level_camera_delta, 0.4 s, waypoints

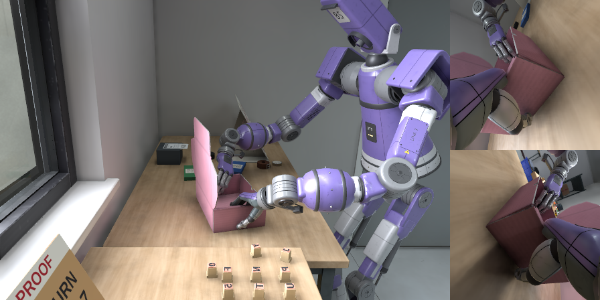R -20 547 1192, -45 86 -25, 28 -13 -95, 22, tips 15 28 124, 21 65 125, 4 66 125, -13 66 121. L 53 547 942, -51 86 -3, 28 13 -95, 10, tips 15 -38 121, 21 -62 124, 4 -64 125, -12 -66 122. Base. Camera 569, 1 31 95, 100 -2 0

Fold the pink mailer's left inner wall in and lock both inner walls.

R500502497495500500510t500495500i500505500m500505500r500506500 L498509502500499501523t500516502i499489501m500491500r500492500 B500500500
